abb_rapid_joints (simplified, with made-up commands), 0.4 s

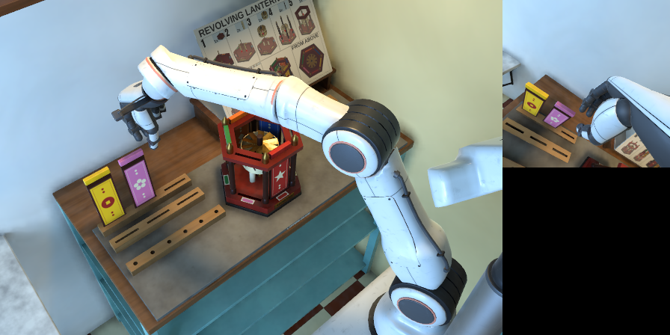R joints -17 25 75 -29 55 9, 752 198 254, -4 -1 -100, 100 0 -4, 27, tips 21 42 176, 34 91 178, 9 91 178, -14 57 94, -30 55 85. Torso joints 483. Base. Camera -92 539 1129, 52 -41 -75, -64 -77 -2
MoveAbsJ [-17.4,25.0,75.4,-28.6,55.1,9.4], v10, fine, tool0;
g_MoveTo 27.5;
Set_thumb [21.0,42.3,176.5];
Set_index [33.9,91.2,178.2];
Set_middle [8.9,90.9,177.6];
Set_ring [-13.8,57.2,94.0];
Set_little [-30.0,55.4,84.9];
Set_torso [482.9];
Set_base [0.0,0.0,0.0];

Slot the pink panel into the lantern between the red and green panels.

MoveAbsJ [-21.6,30.3,68.6,-32.0,58.4,13.2], v150, fine, tool0;
g_MoveTo 27.6;
Set_thumb [21.1,42.3,176.5];
Set_index [33.8,90.6,178.2];
Set_middle [8.9,91.0,177.6];
Set_little [-29.6,55.4,85.0];
